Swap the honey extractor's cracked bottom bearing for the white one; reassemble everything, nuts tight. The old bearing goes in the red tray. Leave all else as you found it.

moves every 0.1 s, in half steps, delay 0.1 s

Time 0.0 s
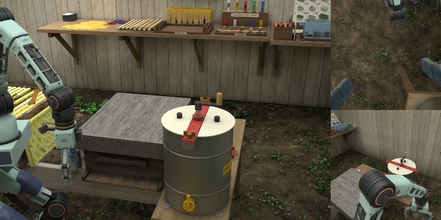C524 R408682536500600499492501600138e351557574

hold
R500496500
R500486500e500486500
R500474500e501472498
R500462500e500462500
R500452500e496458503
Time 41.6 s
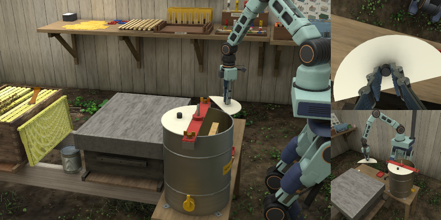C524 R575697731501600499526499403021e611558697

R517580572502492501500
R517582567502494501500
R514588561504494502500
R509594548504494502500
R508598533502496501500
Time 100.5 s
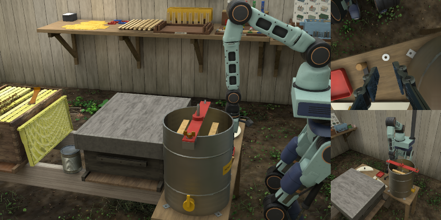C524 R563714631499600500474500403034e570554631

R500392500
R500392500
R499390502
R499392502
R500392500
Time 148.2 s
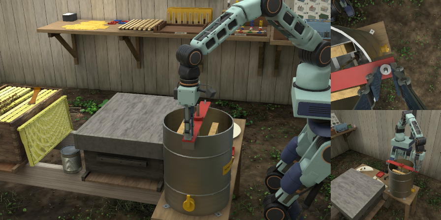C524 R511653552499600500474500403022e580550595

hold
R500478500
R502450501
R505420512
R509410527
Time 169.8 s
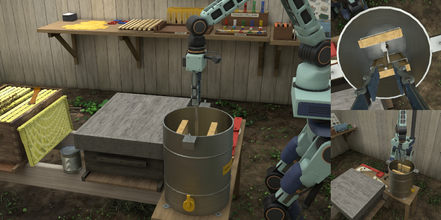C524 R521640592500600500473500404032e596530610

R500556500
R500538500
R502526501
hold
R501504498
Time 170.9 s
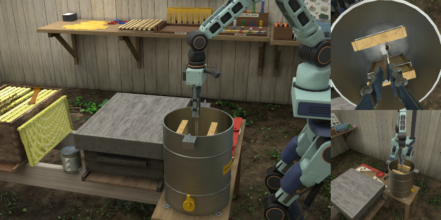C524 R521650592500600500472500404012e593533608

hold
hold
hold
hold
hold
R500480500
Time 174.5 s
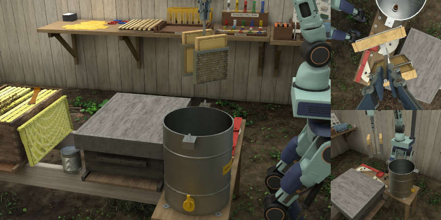C524 R537573672500600500405500469011e613520634

R521554578502528501500e488506510
R518566565500524500500
R515574557500520500500
R515578555502520501500
R516576553502520501500
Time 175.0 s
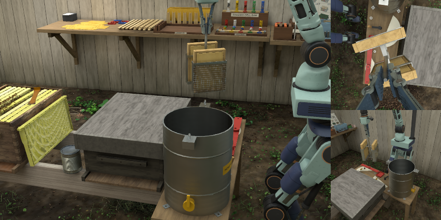C524 R540595691500600500400500492011e609522637

R516576553500518500500
R515578555500518500500
R514578552502520501500
R515576550502520501500
R516576553500520500500
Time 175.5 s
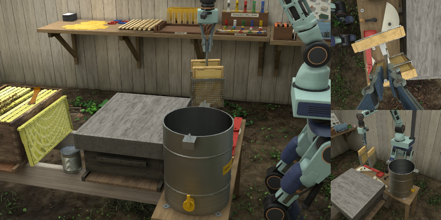C524 R543620706500600500401500510011e601527644

R515578555500518500500
R515578555502518501500
R515576550502518501500
R513576549500518500500
R512578547500518500500
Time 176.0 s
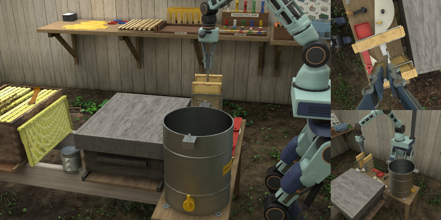C524 R547648723500600499404500529011e590538655

R509576534502514501500
R508568520502508501500
R505552507
R502536501
R502522496
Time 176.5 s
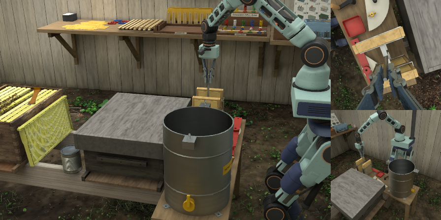C524 R547667727500600500406500534011e583549663

R502512496
R502510496
R501506498
R504502497
hold
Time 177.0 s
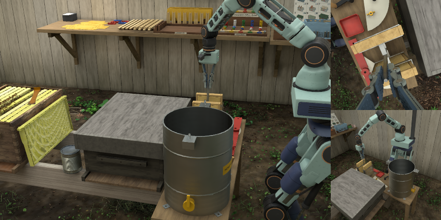C524 R548670727500600500406500534011e582551664

hold
hold
R497496492504502497500
R491492482506504496500
R485492468512506495500
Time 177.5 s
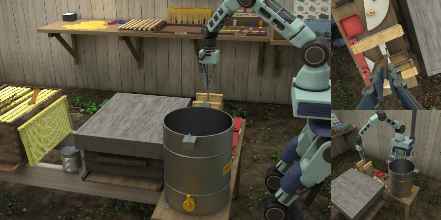C524 R547670724501600504407500536011e582550661

R482494457516506495500
R480504447519508494500
R478506442522510493500
R478510437522510491500
R479512440522508493500
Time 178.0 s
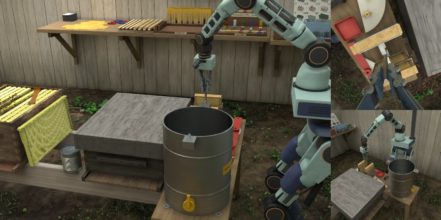C524 R541672709508597523410497544011e574549640

R481514445521508495500
R483514455519508494500
R487512464514504494500
R490510472511502497500
R496508482508500497500
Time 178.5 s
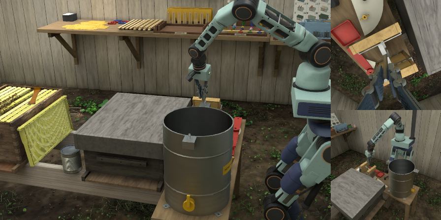C524 R537676698513593536412494547011e569556620

R497504489
R500502496
hold
hold
hold
R499502502500500500521
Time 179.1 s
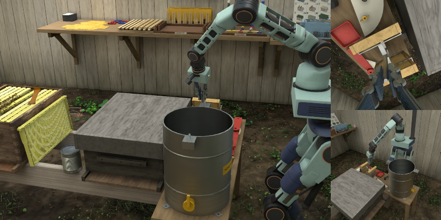C524 R536676697513592537412494547011e569558617

R499498502
hold
R498498499
hold
hold
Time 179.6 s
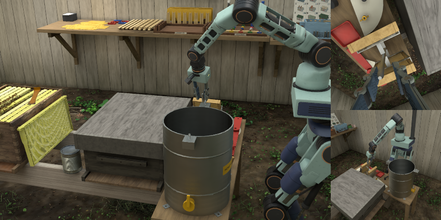C524 R536676697513592537412494547032e569558617

hold
hold
R500476500496500494500
R500448500495500488500
R498418499496500491500
R498402490497498496500
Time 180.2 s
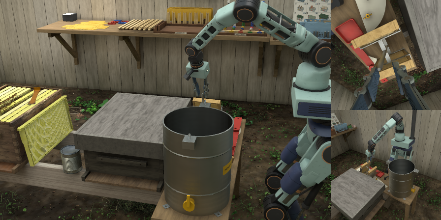C524 R536666696518592535412500547032e571554617

R496402469497492501500e546446472
R491416444497484501503e553444462
R487436419495472502500e560444461
R486452405493464501504e566446464
R485464398490458502500
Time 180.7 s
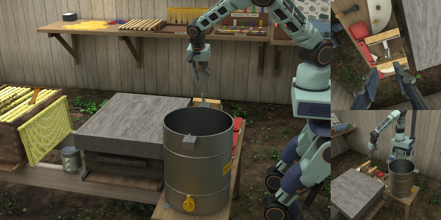C524 R534644677508594534403500524037e587538608

R482472394488454501500
R483476392488452501500
R483480392489452499504
R483488392489452499500
R484494391487452498500
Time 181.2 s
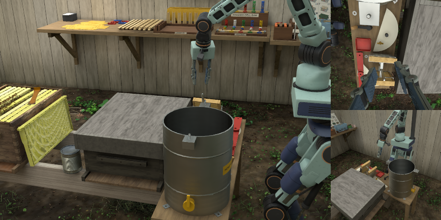C524 R530639647494597525402500479041e603527606

R484496391488452496500
R484498391489450495505
R484500391488452494500
R485502389488452494500
R486504392489452495500
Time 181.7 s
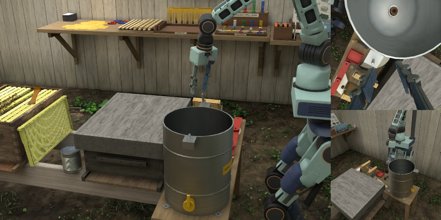C524 R526639620491599513419500441046e607525606

R486504392490452493504
R488508401491456491500
R488516418492462494500e479518480
R492542437492462494500
R496570455493460492503
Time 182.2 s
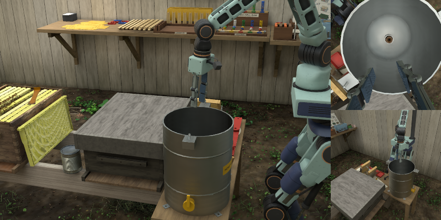C524 R523643596495600503450500414050e602530601

R496594478495464493500
R498606490496470494500
R502610496497478496500
R503610499496486498500
R502608501498492499500
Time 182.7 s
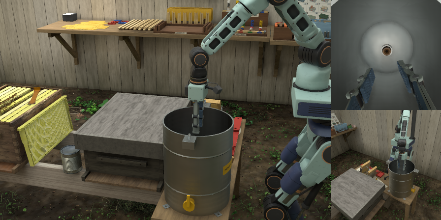C524 R523672592500600500473500404053e586542599

R502606501
R502606501
R502598501
R500576500
R500552500
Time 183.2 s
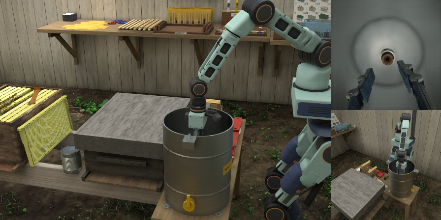C524 R523698592501600500474500403053e574558597

R500526500
hold
hold
R500500500
R500504500
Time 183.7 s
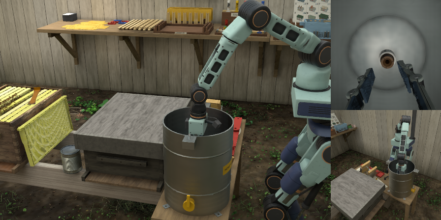C524 R523702592500600500474500403053e572560597

R496524498
R496546495
R496564495
R499568497
R498556499
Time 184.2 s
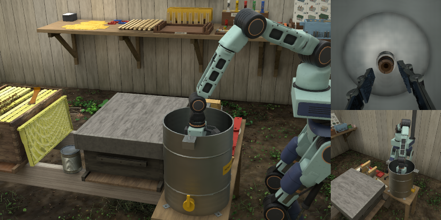C524 R522716591501600500474500403053e568571596

R499536502
R500516500
hold
hold
R500500500500502500460
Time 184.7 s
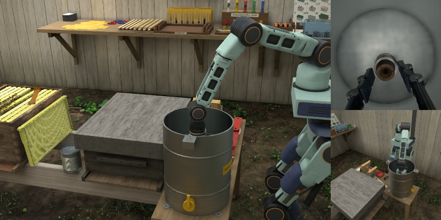C524 R522719591500600500474500403053e566574596

R500500500500502500460
R500500500500500500460
R500500500500500500460
R500500500500500500464
hold
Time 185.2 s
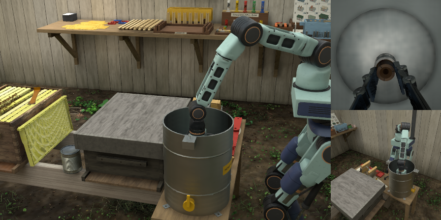C524 R522719591500600500474500404035e566574596

hold
hold
hold
hold
R500474500
R500446500
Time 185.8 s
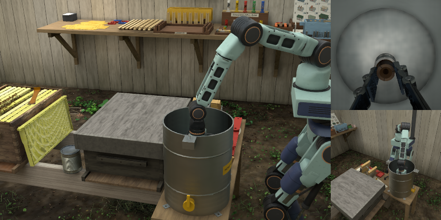C524 R522717591500600500474500404034e567573596

R500416500
R499402502e537428499
R499390502e543424500
R500390500e546430503
R498392499e548434507
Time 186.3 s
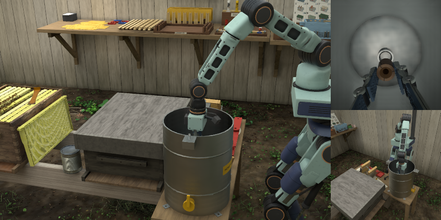C524 R522691592499600500474500404034e577553597

R498392499e548440507
R498392499
R499392502
R497390501
R499390502
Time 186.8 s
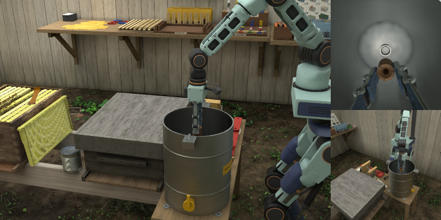C524 R522660592500600500473500404034e591537600

R504394506
R508398515
R518410534
R530428556
R542460576
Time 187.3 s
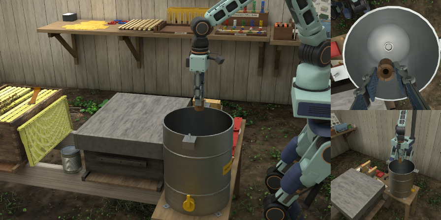C524 R526635599500600500474500404034e604526608

R551482589
R553494594
R553496594
R554498595
R554500595
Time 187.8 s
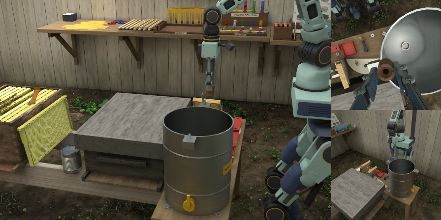C524 R540632625500600499473499404034e616519620

R554504595
R553510594
R546520582
R540532570
R538552567
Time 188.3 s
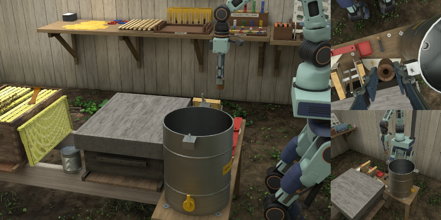C524 R553637648500600499473499404034e621517626

R540568568e466510505
R540574568
R540576568
R537578564
R535584559
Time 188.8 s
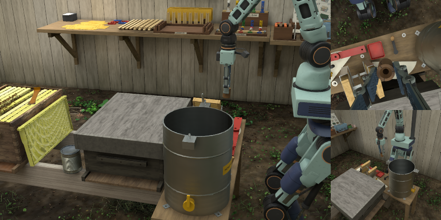C524 R564657667500600499473499404034e609522631

R529592549
R525598540
R516602526
R511604514
R505606507
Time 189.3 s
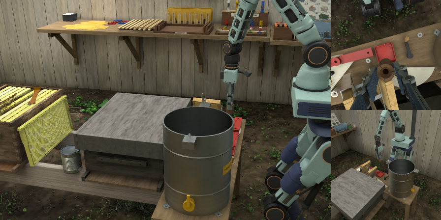C524 R569685676501600500474500404034e590535647

R502606501499500502500
R499604497
R499598497
R498578499
R500552500
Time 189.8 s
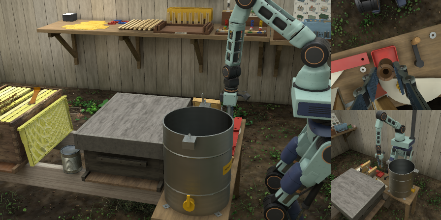C524 R569713677501600500474500404034e579556666

R500524500
hold
R500500500
hold
R500504500
R497520501
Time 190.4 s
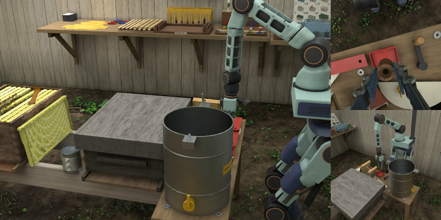C524 R569715677500600500474500404034e578559668

R496542503
R496566503
R496578503
R497570501
R497552501
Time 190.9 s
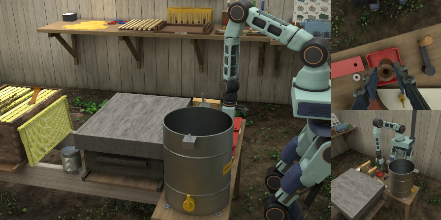C524 R568730677501600500474500404034e574575675

R500536500
R500524500
R500512500
hold
hold
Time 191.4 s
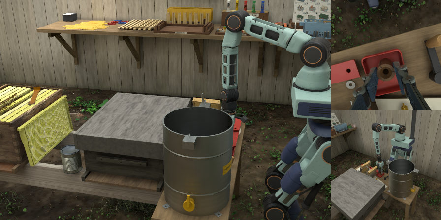C524 R568737677500600500474500404034e573580677

R500498500500500500519
hold
R500498500
hold
hold
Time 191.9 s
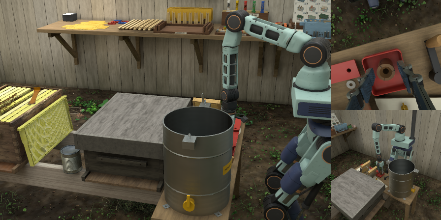C524 R568737677500600500474500404054e573580677

hold
hold
R500474500
R500444500
R499418502
R501402503
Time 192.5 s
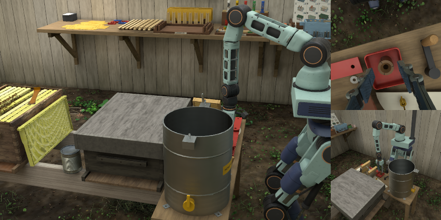C524 R568724678500600500474500404054e576570673

R499394502
R500392500e525404430
R500390500
R499390502
R500392504
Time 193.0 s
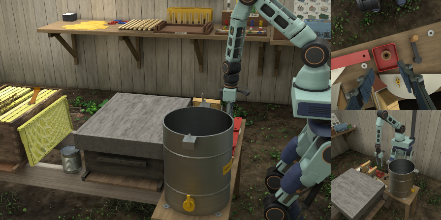C524 R568694678499600500474500404054e585544656

R497392510
R495394522
R492400538
R488424563
R485448587
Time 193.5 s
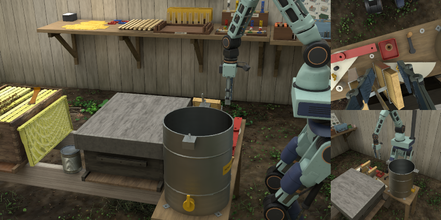C524 R567670686499600500473500404054e597529644

R484468602
R483482608e475528544
R482496610
R481506607
R484510611
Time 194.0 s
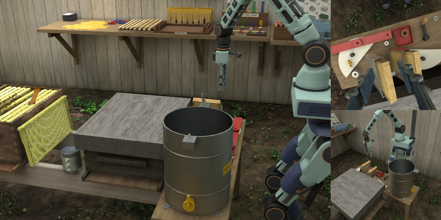C524 R562665714500600499474499404054e592537657

R483514608
R482518605
R483522608
R484526606
R483532604
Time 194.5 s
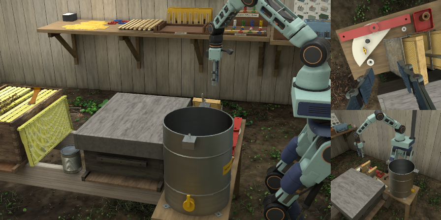C524 R557670744501600499474500404054e587555677

R486550594501500503500
R488568581
R491586556e494594546
R493602535
R496610516
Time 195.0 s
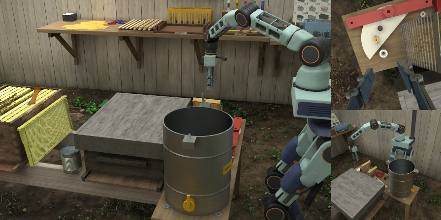C524 R554690762501600499474499403054e586581692

R500610504
R498606499
R498600499
R500580500
R498554499
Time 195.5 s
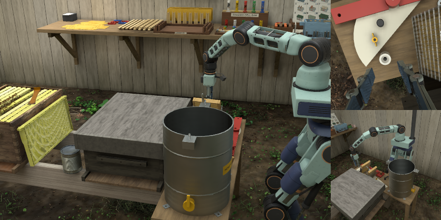C524 R554717763501600499474499403054e587602697

R498526499
hold
hold
hold
R500524500
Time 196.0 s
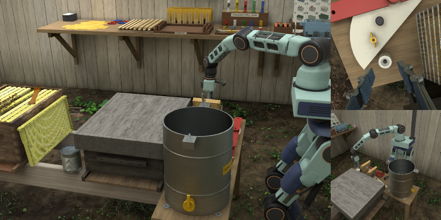C524 R554720763500600500474500403054e587605697

R501548503
R503566504
R501566503
R500556500
R500536500
